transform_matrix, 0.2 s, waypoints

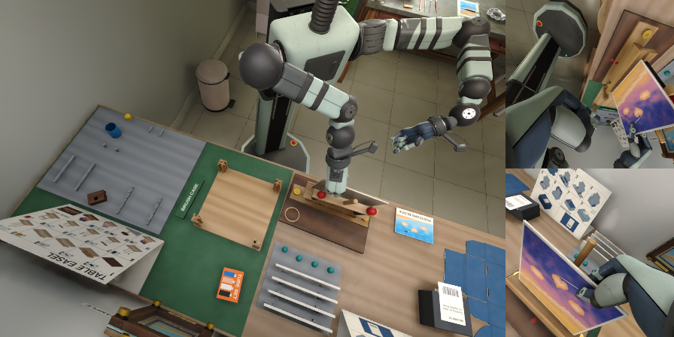R 511 -103 266, 4 37 -93, 80 -57 -19, 0, tips 13 31 104, 18 42 105, 5 41 103, -10 40 101. L 469 112 307, 27 -96 -6, 53 10 84, 0, tips 18 -37 68, 14 -40 105, 5 -37 63, -8 -34 56. Base. Camera 641 -469 962, -38 18 -91, 36 93 3
right matrix: 0.595 0.802 0.045 0.511 0.736 -0.567 0.371 -0.103 0.323 -0.188 -0.928 0.266; gripper: 0.000; thumb: 0.013 0.031 0.104; index: 0.018 0.042 0.105; middle: 0.005 0.041 0.103; ring: -0.010 0.040 0.101
left matrix: 0.802 0.535 0.266 0.469 0.256 0.096 -0.962 0.112 -0.540 0.839 -0.060 0.307; gripper: 0.000; thumb: 0.018 -0.037 0.068; index: 0.014 -0.040 0.105; middle: 0.005 -0.037 0.063; ring: -0.008 -0.034 0.056
base: 0.000 0.000 0.000

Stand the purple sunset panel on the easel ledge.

right matrix: 0.595 0.802 0.045 0.510 0.736 -0.566 0.372 -0.102 0.324 -0.188 -0.927 0.263; thumb: 0.017 0.061 0.088; index: 0.015 0.020 0.093; middle: 0.004 0.033 0.099; ring: -0.009 0.039 0.101
left matrix: 0.802 0.535 0.266 0.469 0.255 0.096 -0.962 0.112 -0.540 0.839 -0.060 0.307; middle: 0.005 -0.037 0.062
